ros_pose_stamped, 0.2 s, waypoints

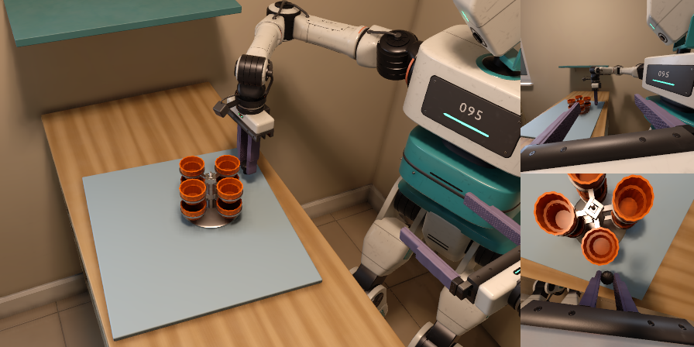R 373 -387 65, 1 0 -100, -17 -98 0, 28. L 402 105 283, -25 -97 -7, -96 24 14, 128. Camera 1064 322 901, -54 -52 -66, -72 69 5
right_pose: {position: {x: 0.3727, y: -0.3866, z: 0.0653}, orientation: {x: -0.996, y: 0.088, z: -0.003, w: 0.001}}
right_gripper: {position: 0.0282}
left_pose: {position: {x: 0.4021, y: 0.1045, z: 0.2826}, orientation: {x: 0.487, y: -0.545, z: 0.380, w: 0.566}}
left_gripper: {position: 0.1280}

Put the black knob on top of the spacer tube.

right_pose: {position: {x: 0.3779, y: -0.3860, z: 0.1103}, orientation: {x: -1.000, y: 0.013, z: 0.002, w: -0.001}}
right_gripper: {position: 0.0000}
left_pose: {position: {x: 0.4019, y: 0.1047, z: 0.2827}, orientation: {x: 0.488, y: -0.545, z: 0.381, w: 0.566}}
